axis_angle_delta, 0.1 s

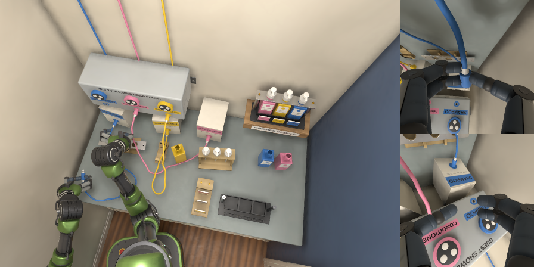R 629 -60 1066, 72 35 -60, -6 90 44, 29, tips 0 -23 129, 12 22 130, -12 22 131. L 482 120 937, 66 -22 -72, 32 95 0, 7, tips 0 11 125, 12 -13 131, -12 -14 131. Base. Camera 122 -377 2173, 38 -5 -93, -13 -99 -1

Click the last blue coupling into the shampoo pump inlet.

right position: -1.9 -5.3 3.1; rotation: 0.17 -0.75 0.64 5.5; gripper: 2.8; thumb: 0.0 0.0 0.0; index: 0.0 0.0 0.0; middle: 0.0 0.1 0.0
left position: 3.2 -1.5 1.2; rotation: 0.70 0.69 -0.15 3.3; gripper: 0.0; thumb: 0.0 -2.0 -1.6; index: 0.0 2.0 -1.4; middle: 0.0 2.2 -1.4
base: 0.0 0.0 0.0
